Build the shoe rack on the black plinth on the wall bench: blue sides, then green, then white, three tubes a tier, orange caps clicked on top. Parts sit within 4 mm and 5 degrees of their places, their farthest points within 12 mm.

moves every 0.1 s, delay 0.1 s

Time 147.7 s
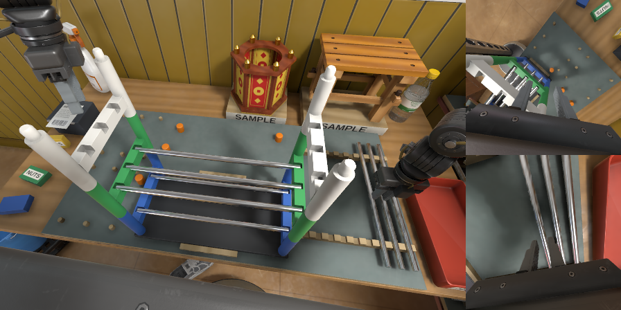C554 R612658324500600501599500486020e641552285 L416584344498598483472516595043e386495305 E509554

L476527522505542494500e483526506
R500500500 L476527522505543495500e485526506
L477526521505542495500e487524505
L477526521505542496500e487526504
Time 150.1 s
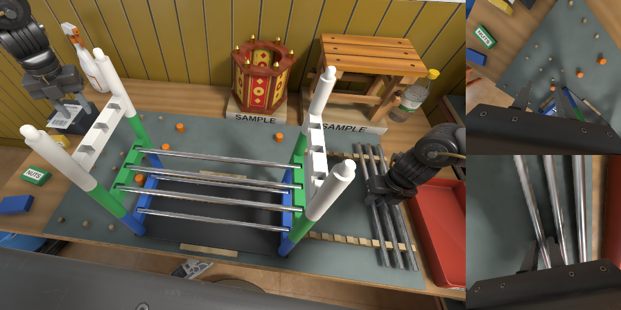C554 R613670324500600500599500486020e639561286 L393611366500600500594500535043e372522311 E509554

hold
hold
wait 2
R500490500
R500478500
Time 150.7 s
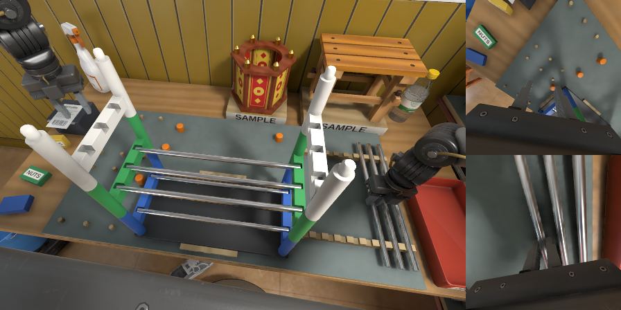C554 R612670324500600499599500486013e639561286 L393611366500600500594500535043e372522311 E509554

R500461500
R500448499
R500440500e509463490
R500438499500500500500e507463489
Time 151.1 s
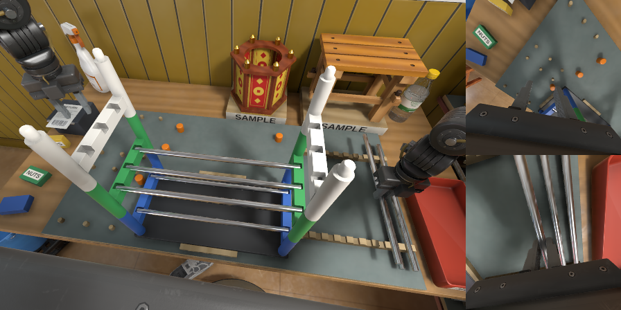C554 R612655324500600500599500487013e642552283 L393611366500600500594500535043e372522311 E509554

R500437500e505464489
R500438500e502463490
R500437501e498459492
R499437500e495453491
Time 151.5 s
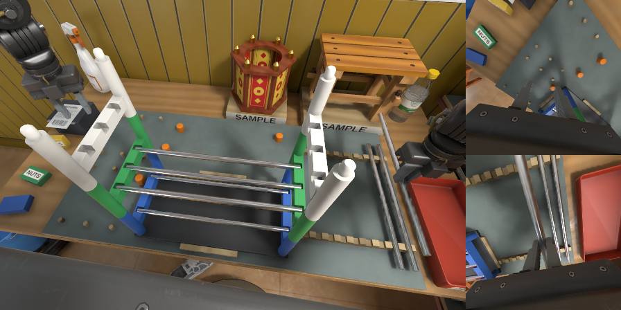C554 R612629324500600500599500486013e645537278 L393611366500600500594500535043e372522311 E509554

R499438500e492452490
R499437500e489450488
R500438499e487453487
R500437500e485453486
